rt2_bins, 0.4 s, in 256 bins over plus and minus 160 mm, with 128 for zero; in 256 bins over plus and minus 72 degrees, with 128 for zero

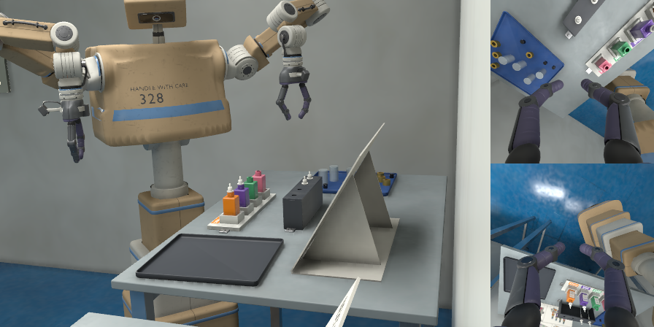R 268 -325 1071, 0 0 -100, -92 40 0, 23, tips 0 -20 146, 0 20 146. L 281 331 1113, 0 0 -100, 0 -100 0, 28, tips 0 22 146, 0 -22 147. Base. Camera 1822 -567 1357, -88 41 -21, 43 90 -5

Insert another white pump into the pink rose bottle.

0 129 128 128 128 128 128 209 128 128 128 128 128 128 183 118 70 128 128 128 252 128 123 126 128 136 125 128 128 128
